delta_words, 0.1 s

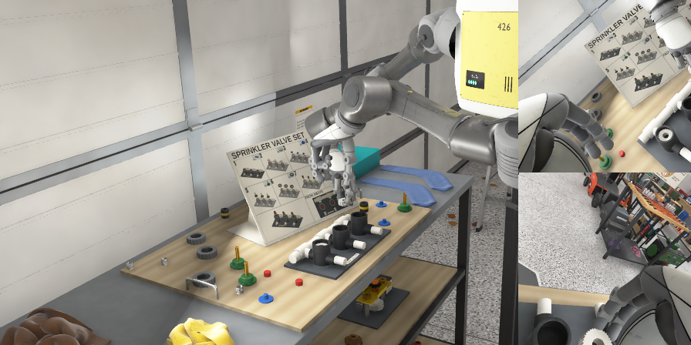R 203 607 1606, 0 100 0, 33 0 -94, 30, tips 14 26 134, 26 72 135, 7 72 135, -11 47 60. L 142 430 1273, 0 100 0, 64 0 -77, 54, tips 13 -16 134, 26 -85 136, 7 -86 135, -11 -43 71. Base. Camera 741, -2 30 95, 100 7 0

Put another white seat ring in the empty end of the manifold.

R right 8 down 5 near 5 ccw 1 close 15t501512498i498492498m500498499r500500500 L right 0 close 1t500500500i500500500m500500500r500500500 B500500500
